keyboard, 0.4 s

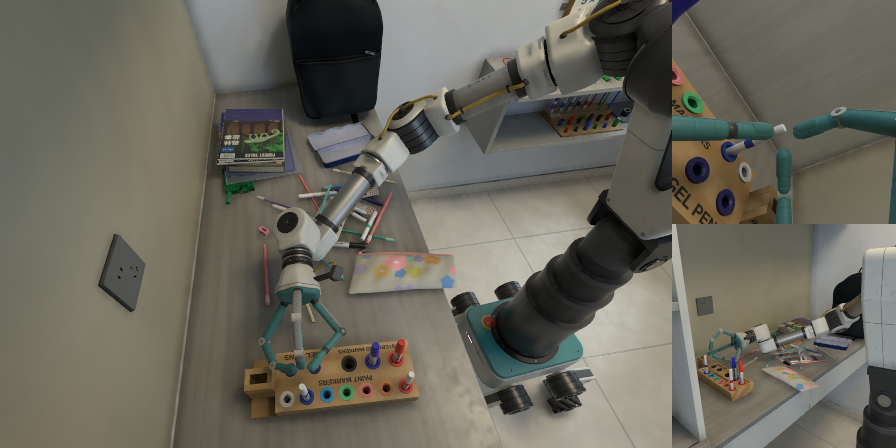R -70 581 131, 10 8 -99, -84 -53 -12, 22, tips 0 -17 167, 15 8 167, -15 9 168. Base. Camera 697, -2 79 61, 100 3 0

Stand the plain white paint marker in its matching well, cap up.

> a7 r3 w70 i8 q3 j20 z2 thumb 0 -2 0 index 1 1 0 middle -1 1 0
